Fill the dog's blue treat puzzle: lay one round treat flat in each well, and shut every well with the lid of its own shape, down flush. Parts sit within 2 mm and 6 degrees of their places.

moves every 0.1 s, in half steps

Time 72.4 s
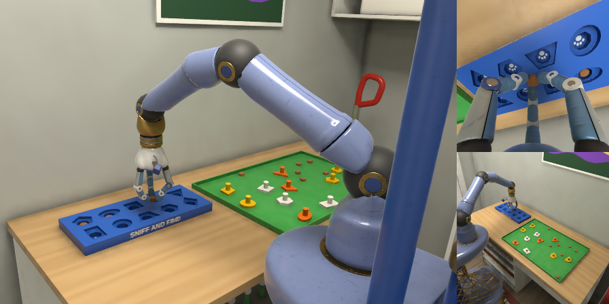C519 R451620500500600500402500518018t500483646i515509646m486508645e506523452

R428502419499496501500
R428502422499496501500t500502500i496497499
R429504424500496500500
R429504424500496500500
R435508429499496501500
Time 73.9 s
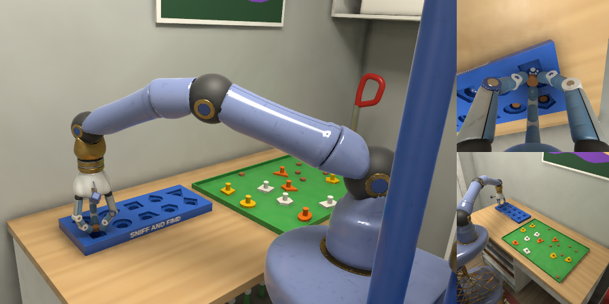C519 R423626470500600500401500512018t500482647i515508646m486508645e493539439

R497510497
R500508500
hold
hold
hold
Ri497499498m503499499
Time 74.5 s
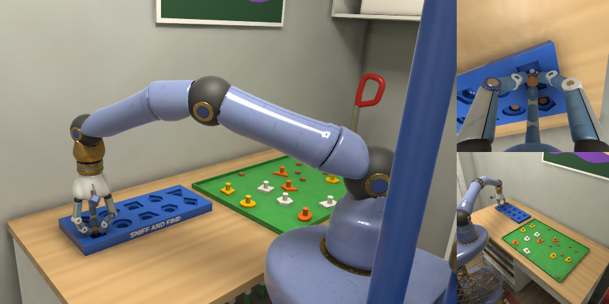C519 R423627470500600500401500512018t500482647i515508646m486508645e493540439

Rt500501500i499500500m501500500
Rt500499500i501500500m499500500
Rt500498500i501500500m499501500
Rt500498500i502501500m498501500
Rt500497500i502501500m498501500
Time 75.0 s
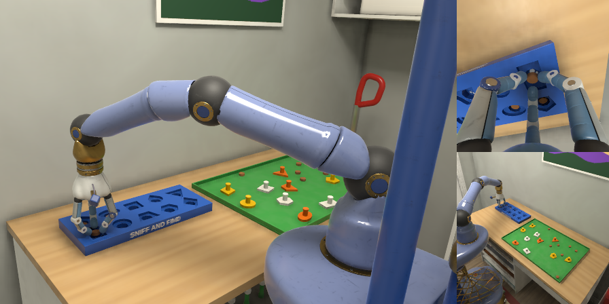C519 R423627470500600500401500512021t500480647i516509646m485509646e493540439

Rt500497500i503502500m497502500
Ri503502500m497502500
Rm497502501
hold
hold
Ri500501500
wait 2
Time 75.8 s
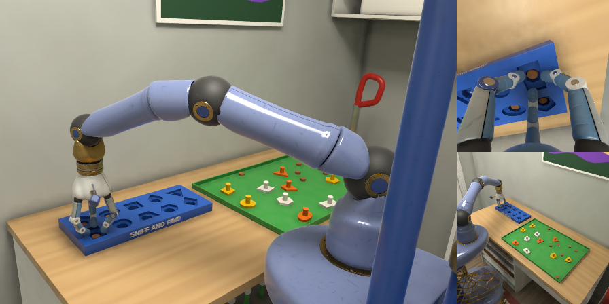C519 R423627470500600500401500512030t500477647i520511646m481511647e493540439

R497496500500500503500t500495500i505503500m495503500e501494490
R492490500500500508500t500489500i510505500m490506500
R487488499502500513500t500486500i512507500m488507500
R487490502503500514500
R484492502502500516500
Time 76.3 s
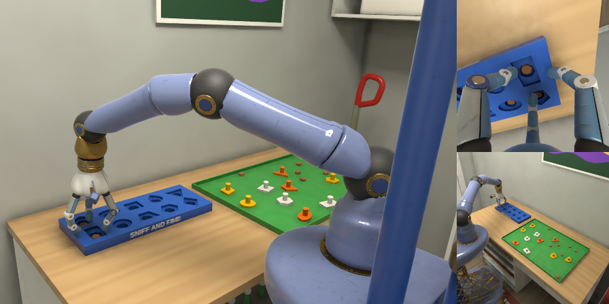C519 R420625470491600502401491512057t500463647i531518647m469518647e494536437

R483494500500500517500
R483496500500500517500
R486500500502500516500
R489502500503500514500
R492506500503500511500
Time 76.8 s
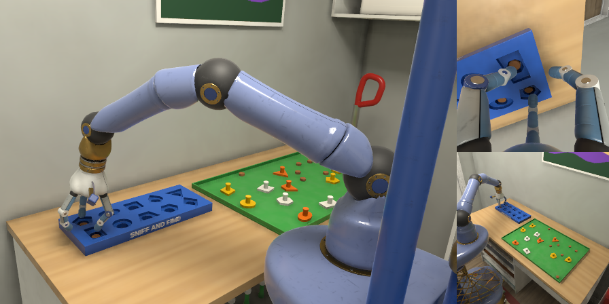C519 R415624470478597503403477512059t500462647i532519647m468519647e496532436

R494514500
R497522500
R500520500499500501500
R501516499
R500512500
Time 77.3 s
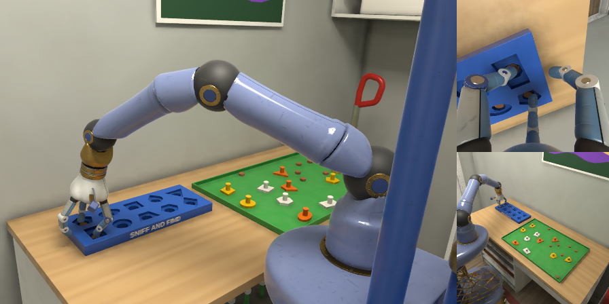C519 R415628470476597503404475512059t500463647i532519647m468519647e496532437

R500510500
R499508501
R497508503t500499500
hold
R497506503t500498501
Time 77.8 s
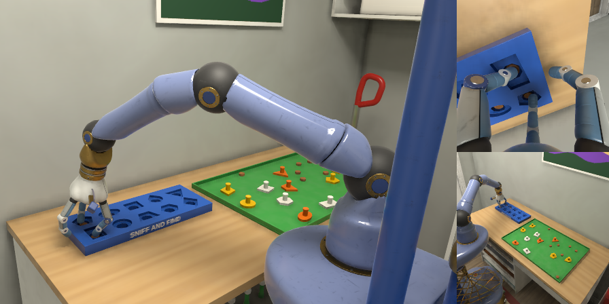C519 R414628470476597503404476512058t500464646i532519647m468519647e495533437

R496506501t500497501
R496506501
R497506503t500497501
hold
R499504501t500497501
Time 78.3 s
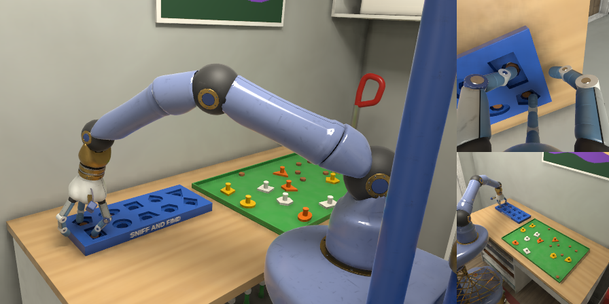C519 R414628471476597503404476512059t500463646i532519647m468519647e495534437

Rt500497501
R500504500t500497501
R500502500
hold
R501502501
R501500501
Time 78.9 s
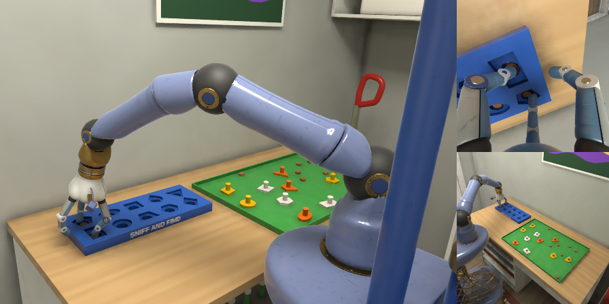C519 R414628471476597503404476512060t500462647i532519647m468519647e495534437

R500496500
R500486500
R501476499t500501499
R511480494500500492500t500502499
R522492488498500482500
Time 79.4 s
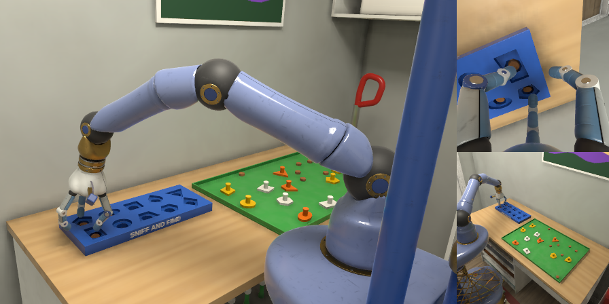C519 R415624470478597503403478512060t500461647i532519647m468519647e496532437

R532500484497500477500
R538502481497500475500
R535504481498500476500
R528508485498500479500
R518506493498500487500
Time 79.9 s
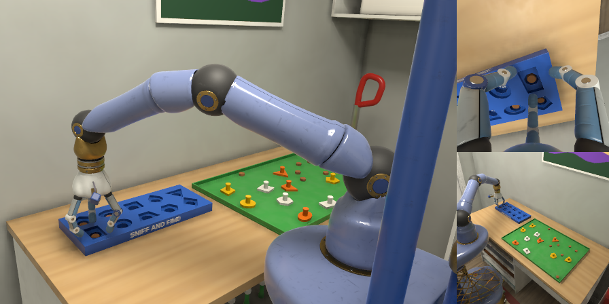C519 R424624465499600500401499512060t500462646i532519647m468519647e495534435

hold
hold
R500502500
R500502500499500499500
R501500496493500496500
R501500493484500493500
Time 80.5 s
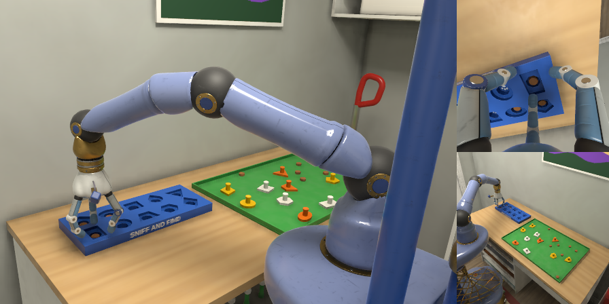C519 R425624465502600497401502512060t500462646i532519647m468519647e494535436

R504502493479500491500
R503504491474502489500
R503506491476502491500
R504508493480500492500
R504514496
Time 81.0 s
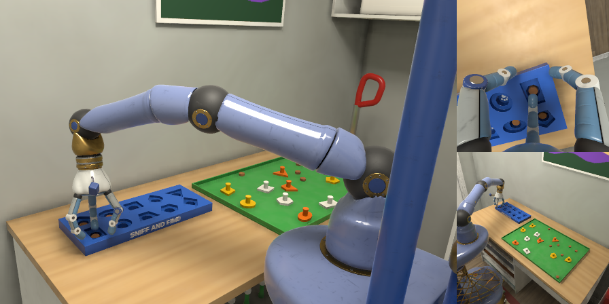C519 R426624462509597479401512511060t500462646i532519647m468519647e492546444

R501522499496500499500
R500520500
R500518500
R500512500
R500508500m499500500
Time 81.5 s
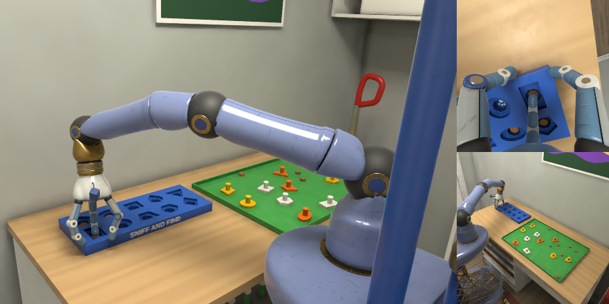C519 R426628462510597477401513511059t500462646i532519647m469518646e492549445

R501508499
R503506497m498501501
R503506494
R503506494m497501501
R504506496
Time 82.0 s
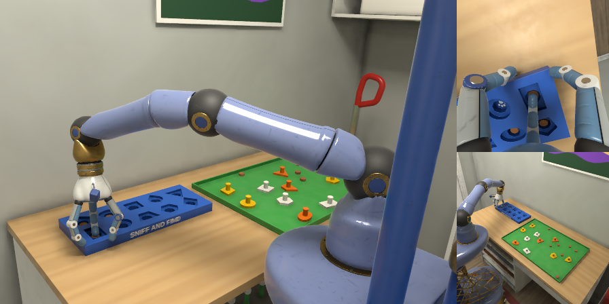C519 R426628461510597477401512511059t500462646i532519647m468518646e492547445

R504506496m497502501
hold
R503506497
R501504499m497501502
hold
R501504499
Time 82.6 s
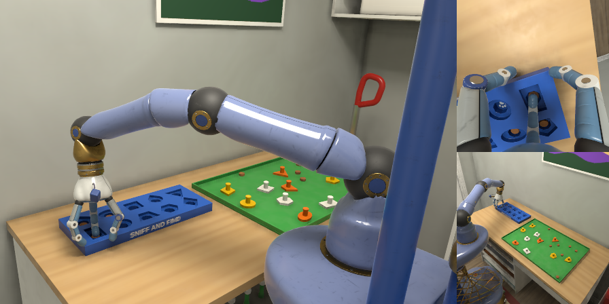C519 R426628461510597477401512511060t500462646i532519647m467519647e492546444

R501504499m497501501
R501502499
R500502500
R500500500
R500496500
